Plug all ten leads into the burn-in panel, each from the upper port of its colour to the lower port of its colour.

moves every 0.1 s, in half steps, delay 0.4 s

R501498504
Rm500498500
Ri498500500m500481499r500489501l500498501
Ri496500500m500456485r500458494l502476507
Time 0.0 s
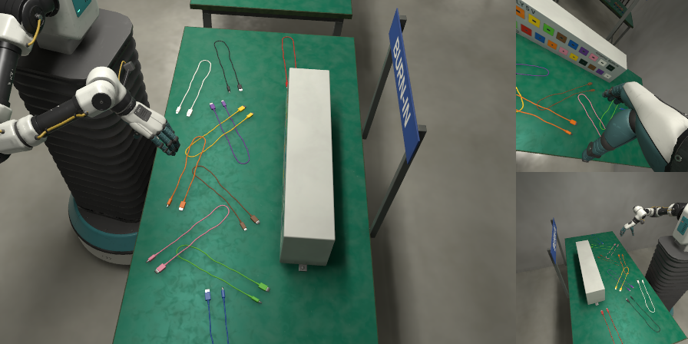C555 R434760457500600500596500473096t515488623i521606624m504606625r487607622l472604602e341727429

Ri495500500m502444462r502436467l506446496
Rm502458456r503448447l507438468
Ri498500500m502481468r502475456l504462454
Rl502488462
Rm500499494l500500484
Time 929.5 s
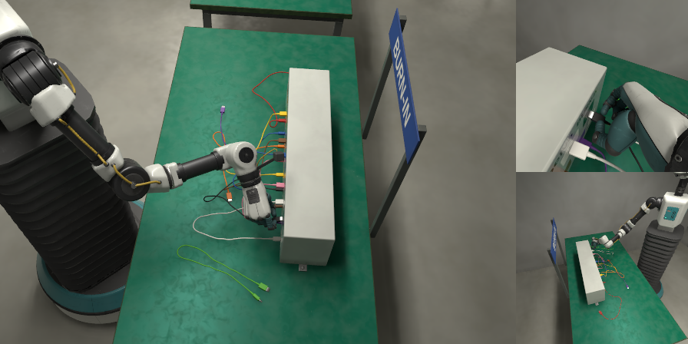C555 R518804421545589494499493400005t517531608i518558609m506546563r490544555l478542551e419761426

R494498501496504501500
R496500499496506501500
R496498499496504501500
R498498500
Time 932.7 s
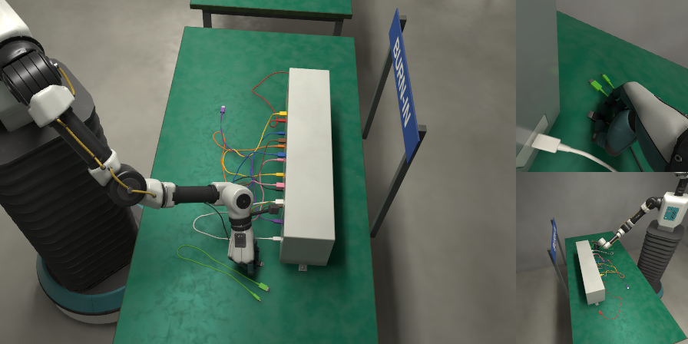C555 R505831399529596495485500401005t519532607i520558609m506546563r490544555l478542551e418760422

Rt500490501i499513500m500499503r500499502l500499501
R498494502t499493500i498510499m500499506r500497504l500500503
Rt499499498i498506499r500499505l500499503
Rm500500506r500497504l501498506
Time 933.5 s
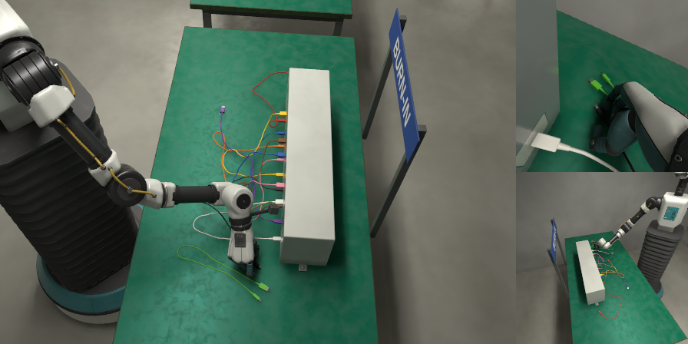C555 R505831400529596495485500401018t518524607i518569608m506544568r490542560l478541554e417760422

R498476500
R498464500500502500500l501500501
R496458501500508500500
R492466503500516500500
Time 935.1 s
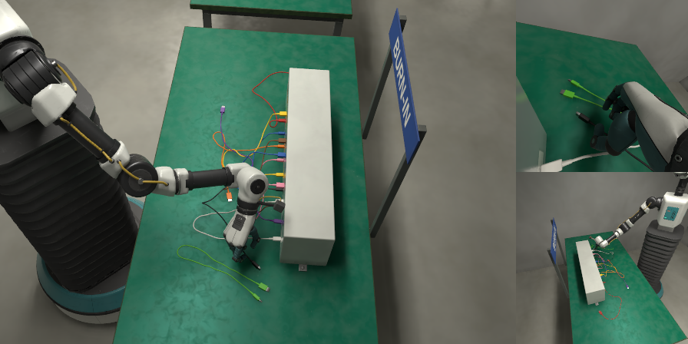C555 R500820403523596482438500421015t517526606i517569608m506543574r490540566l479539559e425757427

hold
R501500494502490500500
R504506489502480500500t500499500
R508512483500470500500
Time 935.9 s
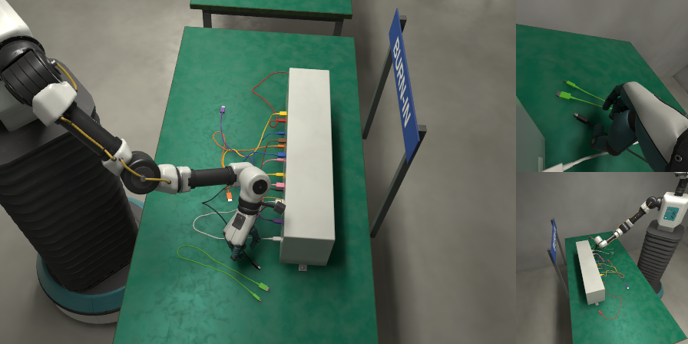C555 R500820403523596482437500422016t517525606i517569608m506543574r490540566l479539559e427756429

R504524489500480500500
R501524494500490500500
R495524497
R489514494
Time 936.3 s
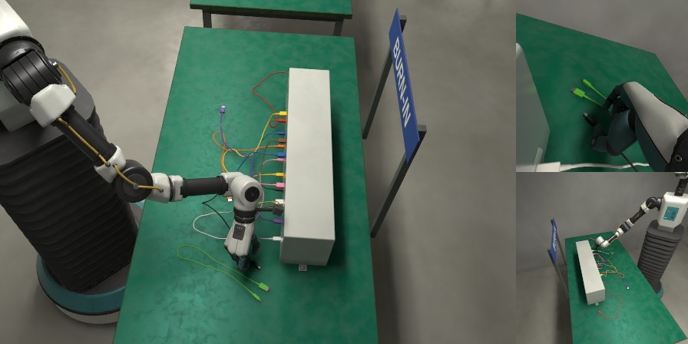C555 R502825399527596488459500409016t517525606i517569608m506543574r490540566l479539559e422758423

R484502488
R484492486
R482486488i500501500
R482468501500502500500
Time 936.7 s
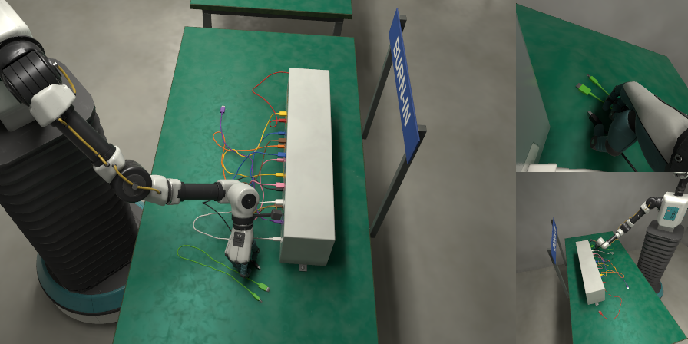C555 R502830397527596490465500406016t517525606i517569608m506543574r490540566l479539559e421759424

R481446511500504500500t500499500
R477444524500508500500
R472458528500510500500
R481476521500508500500
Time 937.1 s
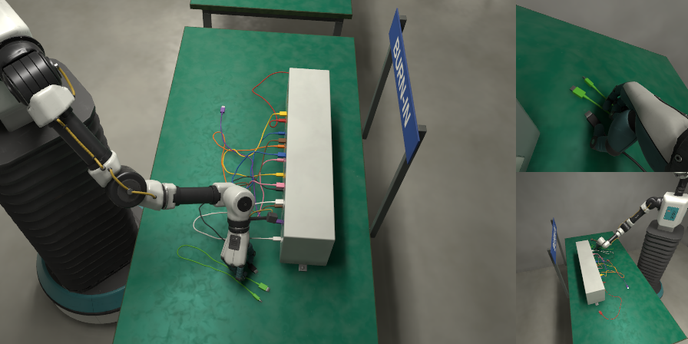C555 R500830395527596490465500406016t517525606i517569608m506543574r490540566l479539559e418759420

hold
hold
hold
hold
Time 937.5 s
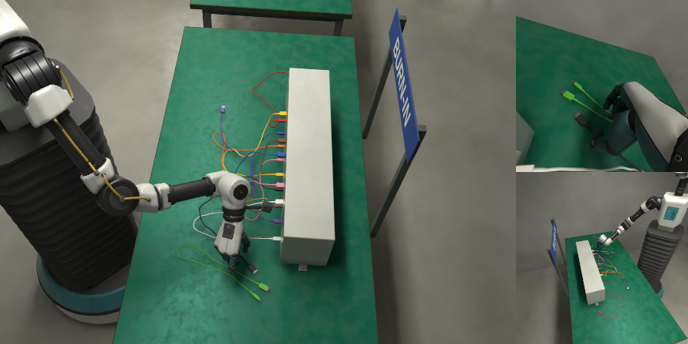C555 R495820399527595488460500408018t517524606i517570608m506543574r490540566l479539559e414758412

R510512497
R521526493i500501499
R531540489
R535542489
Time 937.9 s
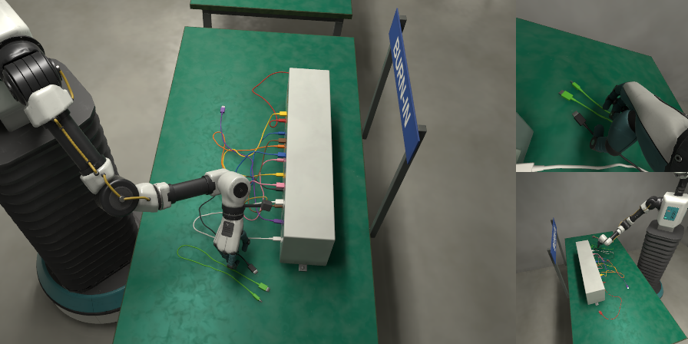C555 R495820399527596488459500409018t517524606i517570608m506543574r490540566l479539559e414758412

R525536492
R512528496
R500522500
R498518500
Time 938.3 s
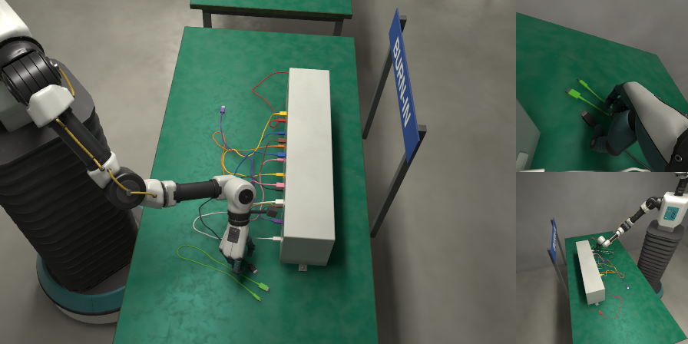C555 R500826397527596488459500409018t517524606i517570607m506543574r490540566l479539559e418759418

hold
R496504501t500499501
hold
Ri499500501
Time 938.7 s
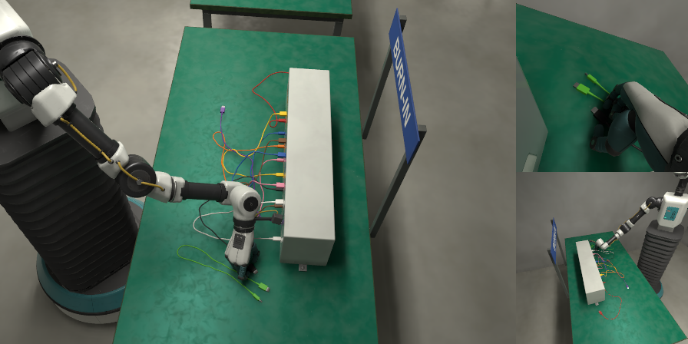C555 R502833396527596488460500409018t517524606i517571607m506543574r490540566l479539559e423758428

Rt499498501
Rt500504501i500496501
hold
Ri501495501
Ri500495500
Ri500495500
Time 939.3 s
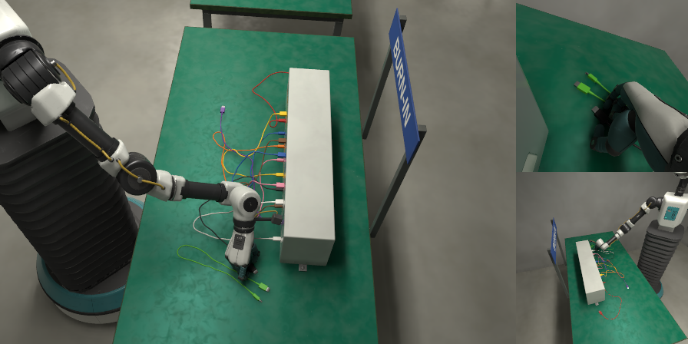C555 R503833396527595488460500408018t517524606i517571607m506543574r490540566l479539559e424758429

Rt500498500i501495500
Ri501495500
Ri501495500
Ri500495500
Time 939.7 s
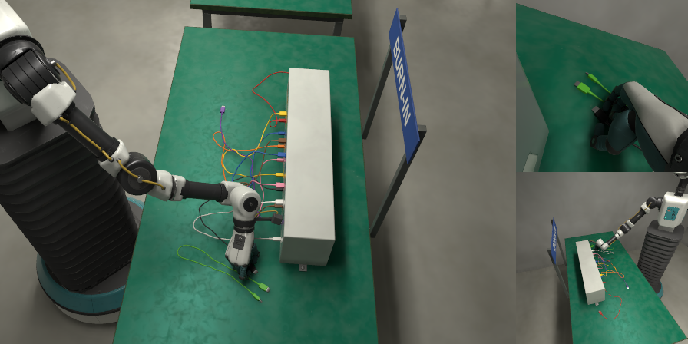C555 R503833396527595488460500408013t517527606i518566608m506543574r490540566l479539559e424758429

Ri500495500
Ri500495500
Ri500499500
Rt500508498i501493496m500500499r500500499l500500499
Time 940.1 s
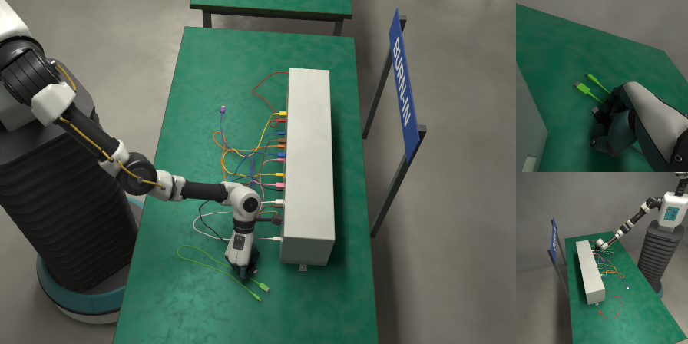C555 R503833396527595488459500409013t518525605i518562608m506543574r490540566l479539559e424758429

Rt501516495i503486492m500500497r500500497l500500497
Rt502521492i504482488
Rt502519492i504482489m500500497r500500497
R496496503t502519491i504481488m500500497r500500497l501501498
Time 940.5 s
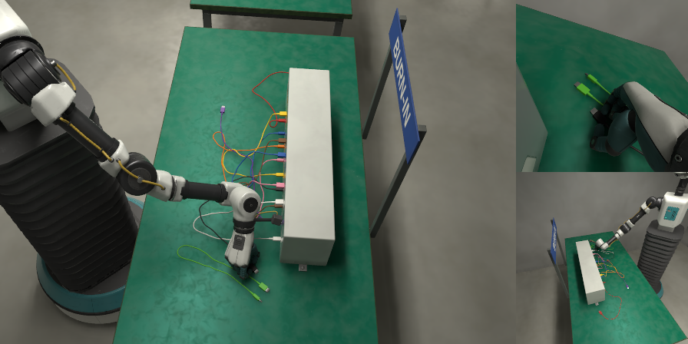C555 R503833396527595488460500409011t517525606i518559608m506543574r490540566l479539559e424758429

R496484503t502519490i504480487m500500497l501501498
R496464503t502520489i505478486m500500497r500500497l501501498
R499442504500498500500t502518490i504479487m500500497r500500497l500500498
R498422510500494500500t501514492i503483490m500500497l500500498
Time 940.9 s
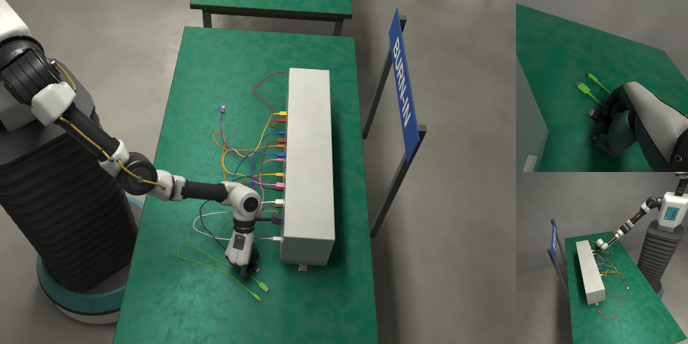C555 R503833396527595488460500409005t518530606i518558607m506543571r490540563l478539557e424758429

R499408520500492500500t501513492m500500497r500501497l500500498
R502398530500488500500t502515490i504482488m500500497l500501498
R506398540500484502500t502517489i504480486m500501498
R506406552500480502500t502519488i504479485r500501499l500501499
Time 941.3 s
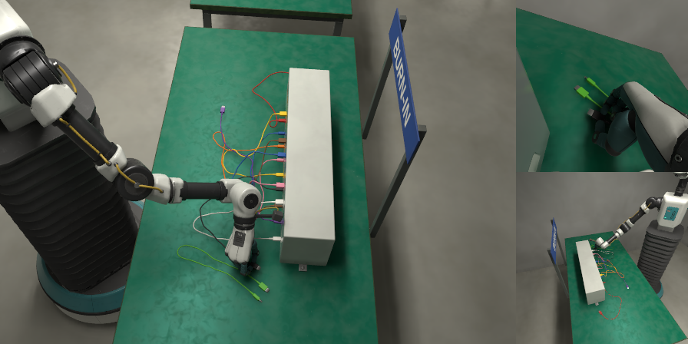C555 R503829396527596488460500409004t517532607i518558609m506543568r490540560l479541554e422758423

R508418566500474502500t502520487i505478484m500501499
R509454575500470502500r500502499
R511500575500470502500
R507536564500476500500
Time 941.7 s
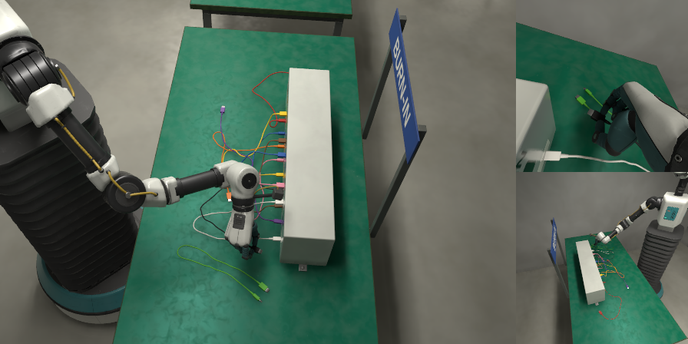C555 R503811401528595490466500406004t518532608i518558610m507544564r490541557l478541552e419755412

R506546544502482500500t502516490i504481487r499501499l500500499
R502534524t502511493i503485491m500501499l500501499
R499516510500496500500t501508494i502487492
hold
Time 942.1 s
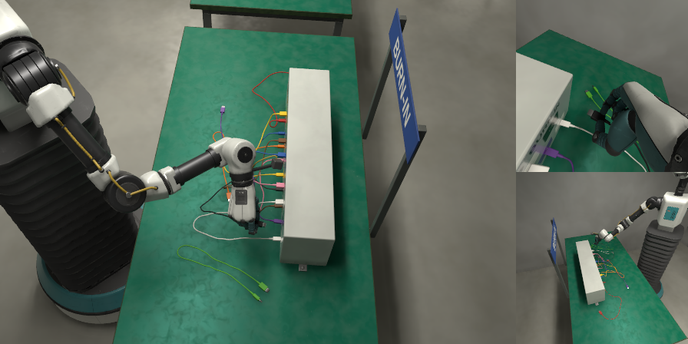C555 R505798414528596495484500401005t517532608i519558610m506545563r490542556l478542551e419756415

Rl500499500
hold
hold
R510494499499502492500
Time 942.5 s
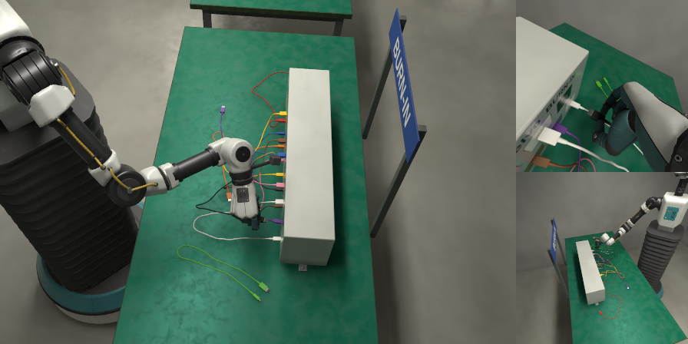C555 R506806422528596499494500400005t518532608i518558610m506545562r490543555l478542550e417761421

R522492499498504486500
R530492500498506484500
R530492500498508484500
R530492500497506482500
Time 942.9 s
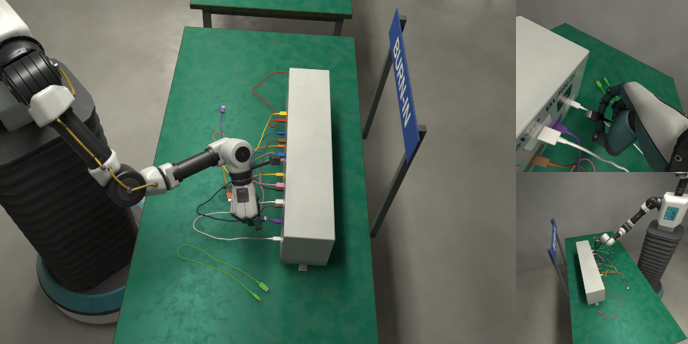C555 R506806422528596498495500400005t518532607i523557610m506546562r490543555l477542550e417761422

R526494500498506484500t502508495m500499501
R518494501498504488500
R512494500
hold
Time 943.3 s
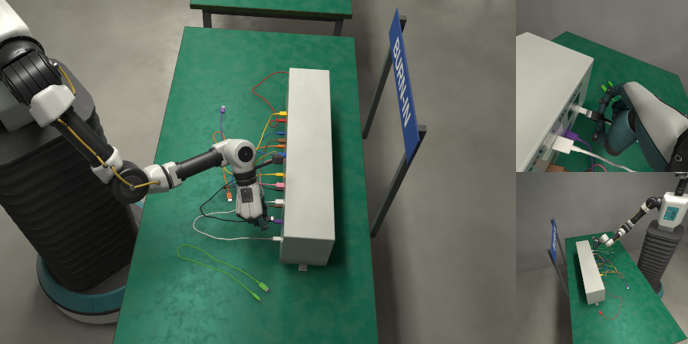C555 R512805422537593496491499400004t518532607i523557610m506546562r489543555l477542550e419761425

hold
hold
R498498500494504501500
R500498500492506501500
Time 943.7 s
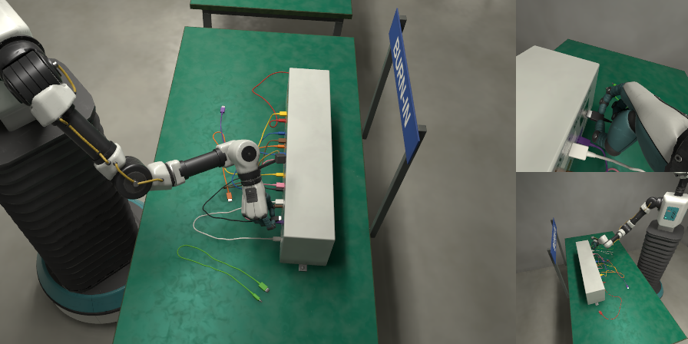C555 R517805421544589494488499401004t518532607i523557610m506545563r489543555l477542550e421760428

R501498504494506501500
R502496502t503508495i498487491
hold
R502494500502500500500
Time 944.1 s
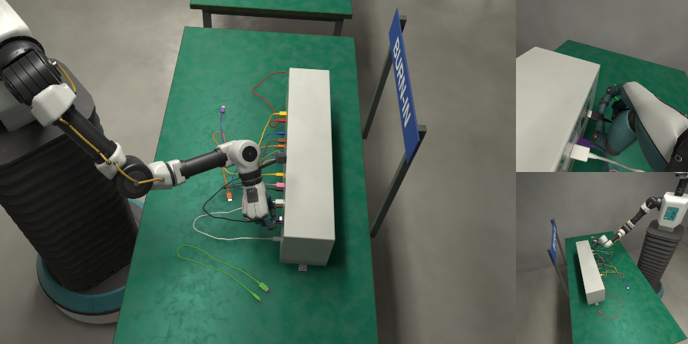C555 R517805421544589492487498401004t518532607i523557610m506545563r489543555l477542550e421760429

R502494502500500500500t503510494i498485489
R502494502496500501500t504513493i499483488
Rt504515491i500481486
R500496500t503517489
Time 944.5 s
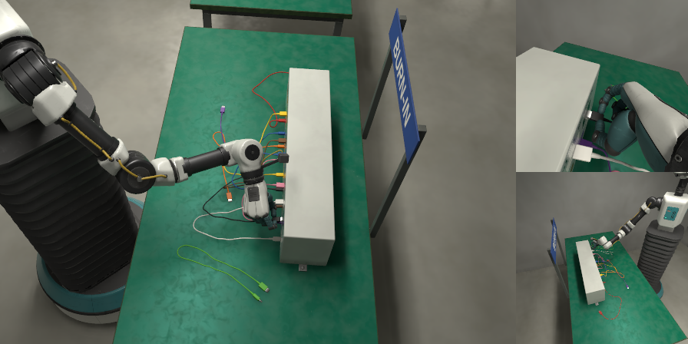C555 R518805421543589489484495401004t518532607i523557610m506545563r489543555l477542550e422760432

Rt502520487i505480486
Ri505479485
Rt501521486
R494496501t501518488i504482487
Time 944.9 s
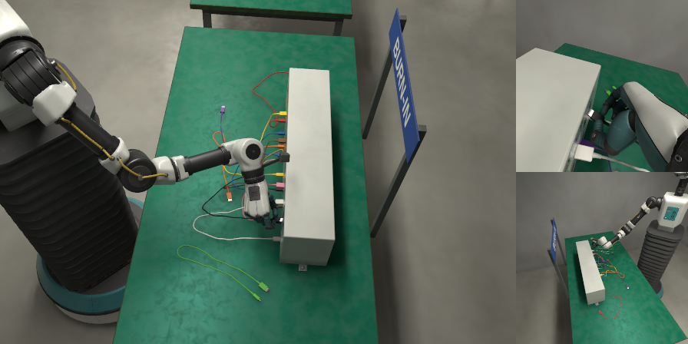C555 R518805421543589488485494401005t520531608i518557609m506545563r489543555l477542550e423760433

R484496500t501516490i504483489
R467498499t500513492i503485491
R457498496t499508494i502489494m500501499
R453500485500500502500t499505496i501492496
R459506466503500506500
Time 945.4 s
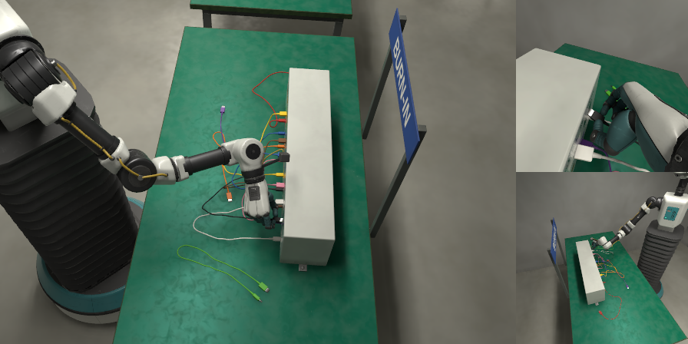C555 R518805421543589487485494401005t521531608i518557609m506545563r489543555l477542550e423760433

R468514446505500509500i502493496
R478520433508500513500m500499501
R483526430510500515500
R486532431510500515500
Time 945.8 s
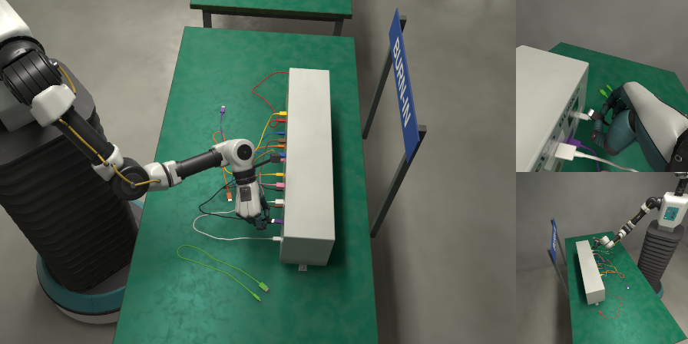C555 R511805420543590487485494401005t521531608i518557609m506546562r489543555l477542550e417762426

R490542445508500513500t498504497
R497552466
R502558486t498505496i500492495
R504558497t499506496i501491495
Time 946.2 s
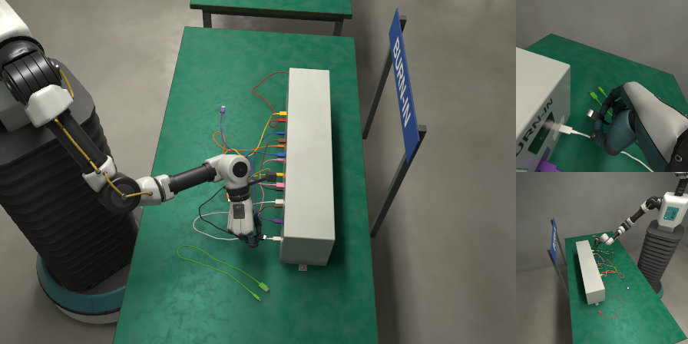C555 R506810408535593492485497401005t521531608i519557609m506545562r489543555l477542550e415758413

R502548500t499507495i501490494
R502534502500500500500t499508494i502489493
R500524502t499507495i502490494
R502518502t498504497i501492496
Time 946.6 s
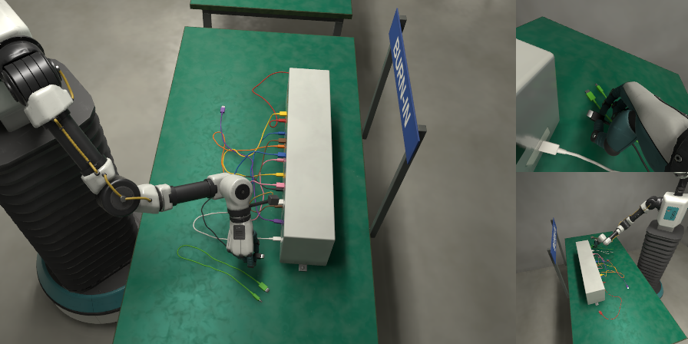C555 R505821399530595496485500401005t520532608i519557609m506545563r489543555l477542550e416757413

R498514502
hold
R498498500
R498498500t499505496i502491495
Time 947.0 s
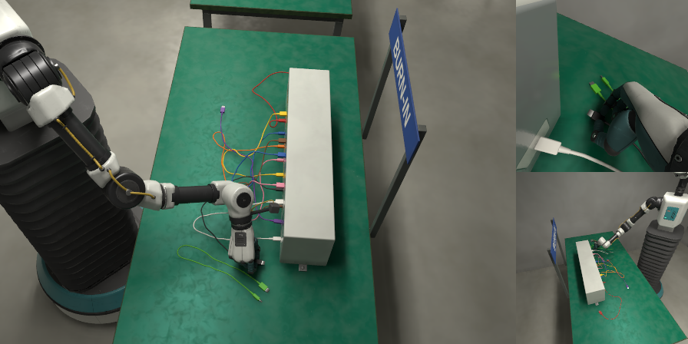C555 R506829399530595496485500401005t520532608i518557609m506545563r489543555l477542550e417760420

Ri502492495
Rt499504497i501493496
Rt499501499i500498499
Rt500499500i500501500
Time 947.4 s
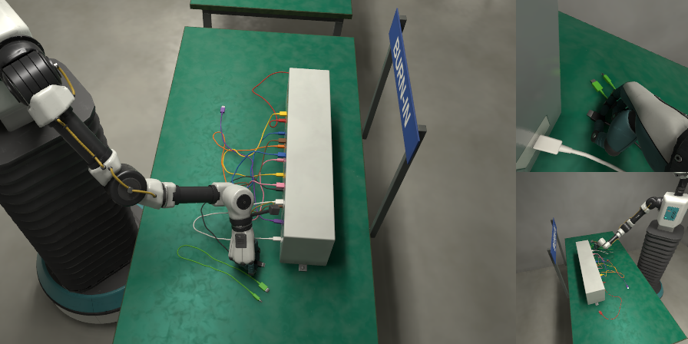C555 R506831399530595496485500401005t520532608i518557609m506545563r489543555l477542550e418760422

Rt500496501i500503500
Rt500494500i499506500
Rt499494500i499508499m500499505r500498504l501499504
Rt498500499i499505499m500498507r500499503l501499503
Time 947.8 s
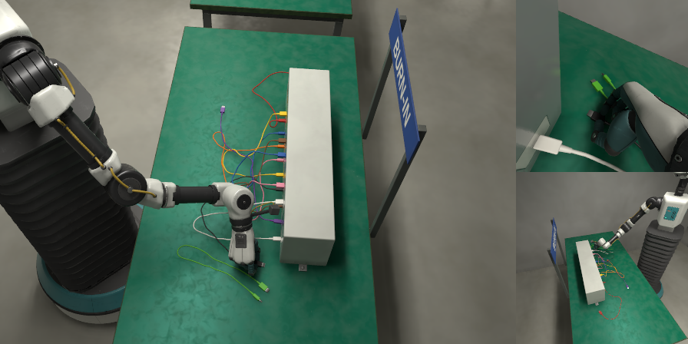C555 R506831399530595496485500401005t520532608i518558609m506545563r489543555l477542550e418760422

Rt498503499i500502499m500498508r500498507l501498506
Rm500500506r500499503l500499502
R498500500m500501504r501497504l501498503
R498504500m500501503r501499503l501499503
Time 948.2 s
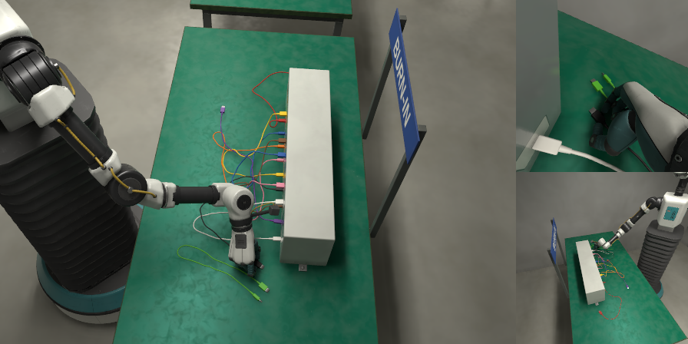C555 R506832399530595496485500401014t519525608i517564609m506544565r490542557l478541552e418760422

R498508502i500499500r500499503
R498508500t500501500
Rr500500502l500501501
hold
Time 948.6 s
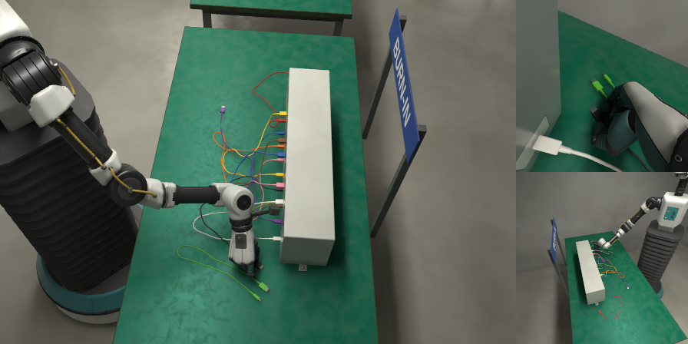C555 R506832399530595496485500401011t517529607i517565608m506543572r490540562l478539556e418760422

Rr500501501
hold
R498504502
hold
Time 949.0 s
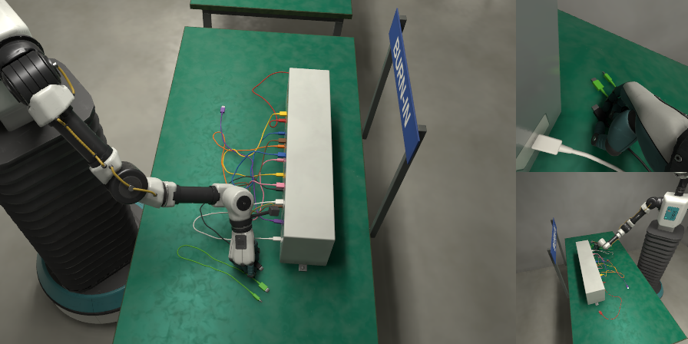C555 R506833399530595496485500401010t517529606i518565608m507543574r490539566l479539559e418760423

hold
R498500500t500498501i500502500
R498496500500502502500
R502496500500508500500t500497501i499503500
R504496499498514500500i500501500
R502500502498512500500
R501504504
R498506502
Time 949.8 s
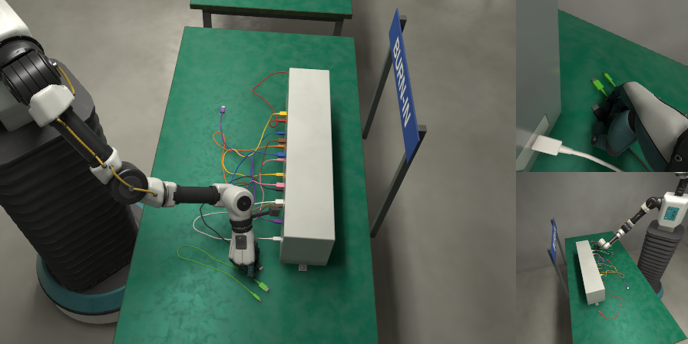C555 R506833399529595496485500401011t517528606i518566608m506543574r490540566l478539559e419760423

hold
Rt501503501i500495500
hold
Rt500504501
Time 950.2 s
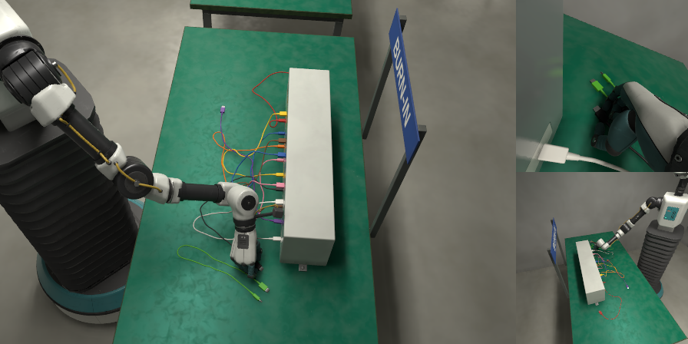C555 R507833398529595493478500402013t517527606i517567608m506544574r490540566l478539559e422759427

Ri500495501
Rt500503501
Rt500501501i500499500
Rt501503499i501497498m500500499r500500499
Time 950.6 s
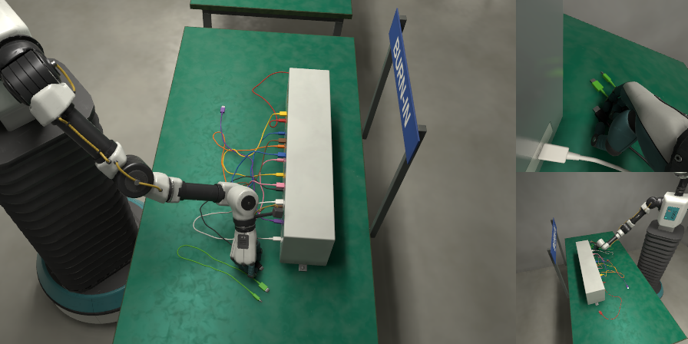C555 R507833399529595493478500402010t517529606i518564607m507544574r490540566l478539559e422759427

Rt501507497i502493496m500500497r500500497l500500497
Rt501510496i502490495l501500497
Rm500500497r500500497
Rt500510496i501490495m500500497r500500497l501501498
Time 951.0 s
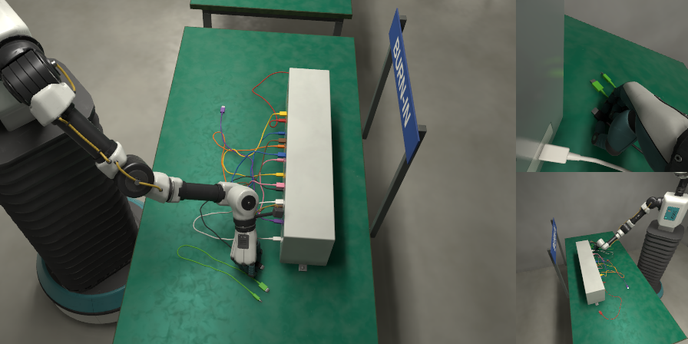C555 R507833398529595493478500402007t517530606i518561608m507544574r490540566l478539559e422759427

Rt501510496m500500497l501501498
Ri502489495m500500497r500500497l500500498
Rm500500497r500500497l500500498
hold
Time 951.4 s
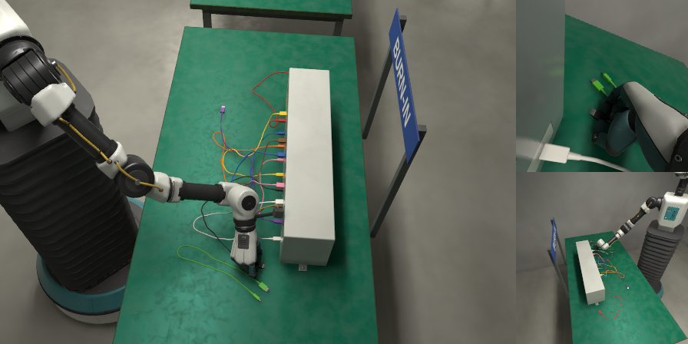C555 R507833399529595493478500402005t518532605i519560607m507544571r490540563l479539557e422759428

Rm500500497r500501498l500501498
R496496501t501515492i502484491
R494484501t501518490i503481489m500501498r500501498
R492468501t502519489i503480488m500501498r499501499l500501499
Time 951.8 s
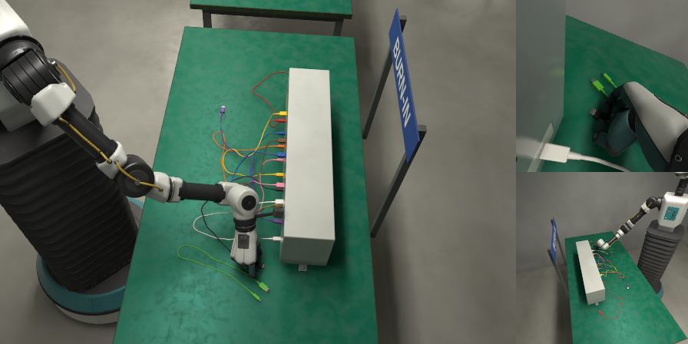C555 R507833399529595493478500402004t518533605i518560607m507544568r490540560l479540554e422759428

R488450504t502516492i501483490r499501499
R488434512500498500500t502511495i501487493m500501498r500501498l500501498
R492416526500494500500t502510495i502489493
R498410541500490500500t502512493i503487492r500501499l500500499
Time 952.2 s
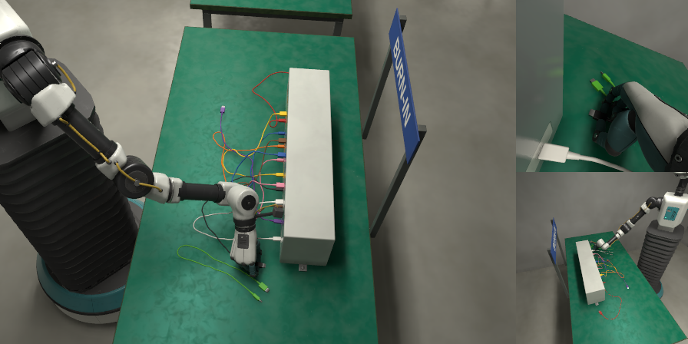C555 R507833399529596493478500402004t518533606i521560608m507544564r490541558l479541552e422759426

R502414554500488502500t502514492i503485491
R504426568500486502500t502516491i503483490m500500501l500500501
R506442578500484502500t503518490i502482488
R505468574500486502500t503520488i502480486
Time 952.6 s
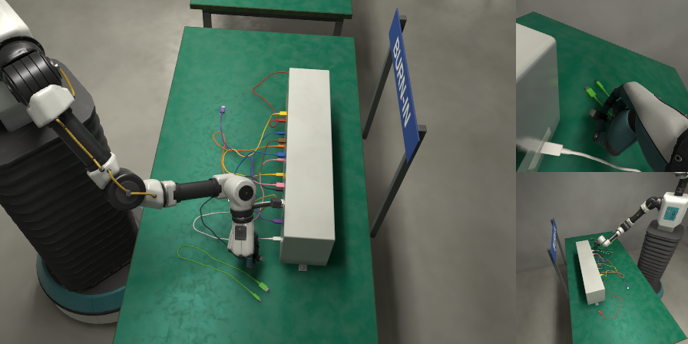C555 R505823400529595493479500402004t517533607i518560609m507545562r490542556l478542551e417758416

R503496558500488500500t503518489i503481487r500501500
R501510536500492500500t502514492i503485491m500500499r500501499l500500499
Rt501509495i501489494
R499500504i501490494
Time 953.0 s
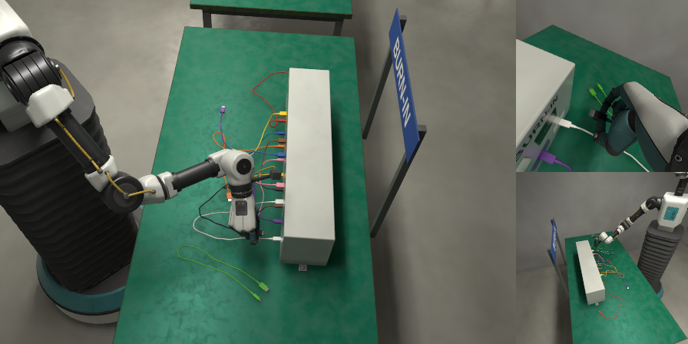C555 R505807411529596496487500401004t517533606i520559609m507545562r490543555l478542550e417757415

Rl501500500
Rm500500501r500500501l501500501
hold
hold
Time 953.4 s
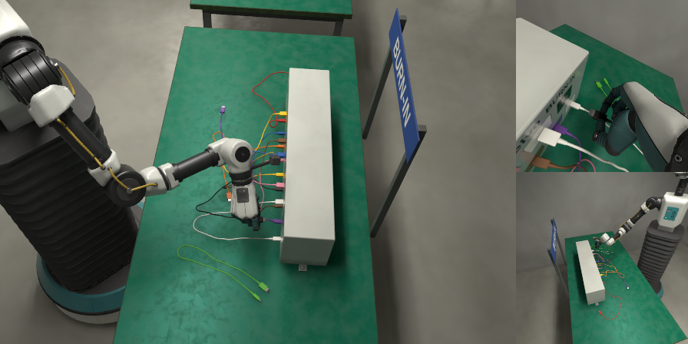C555 R506806422529596498495500400005t518533607i519559609m507545562r490543555l478542550e417761421

R512494500503498493500
R524494500504496487500t501508496i501491495
R530492500506496483500t501507496i501492495
R533492501506496483500t501506497
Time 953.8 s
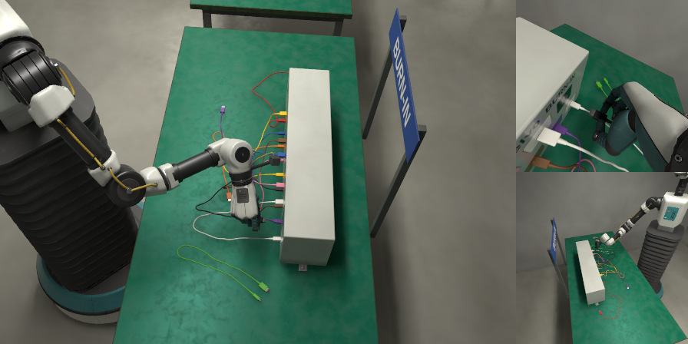C555 R506806422529596498495500400005t518533606i519559609m507545562r490543556l478542551e417761421

R532490499504496483500i501493496
R531492502504496483500
R522494501502496488500t501505497
R512496502
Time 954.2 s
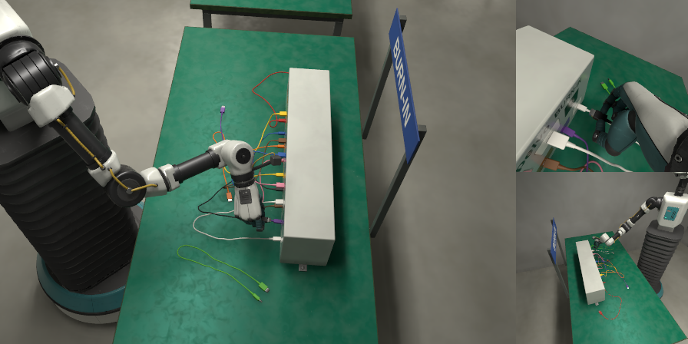C555 R510806422535594501497503400005t518533607i518559609m507545563r490543556l478542551e418760421

R504496501
R500496500i501494497
hold
hold
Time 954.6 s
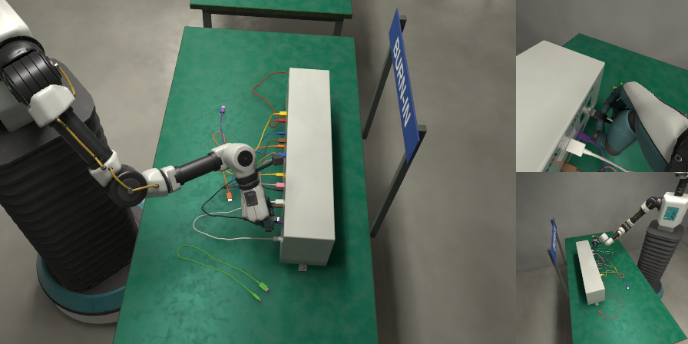C555 R517805422545589505500505400005t518533607i518559608m507545563r490543556l478542551e418759420

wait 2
R498498502492496499500
R500498502486490500500
R500498502488490500500
hold
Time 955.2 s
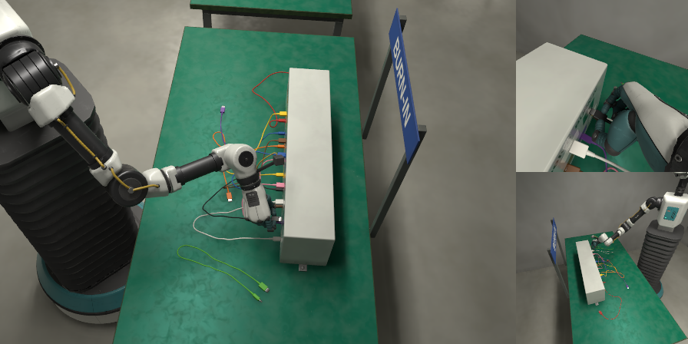C555 R518805422545589505500505400005t518533606i518559608m507545563r490543556l478542551e419759421

R500498500500498500500
R500498500t499505498
R502496500500500500500
R502496502496500499500
